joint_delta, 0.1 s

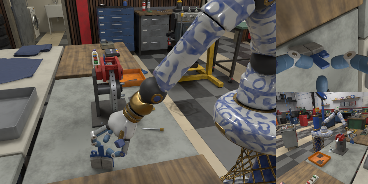R joints -33 44 -28 108 15 -1 50, 646 39 875, 58 -17 -79, 50 -69 52, 31, tips 0 -24 133, 20 12 132, -20 11 133. Torso joints 539. Base. Camera 654 540 1318, -21 -86 -46, -97 24 -1

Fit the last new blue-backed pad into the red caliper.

R506520501482501502500501t500499500i500500500m500500500 B500500500
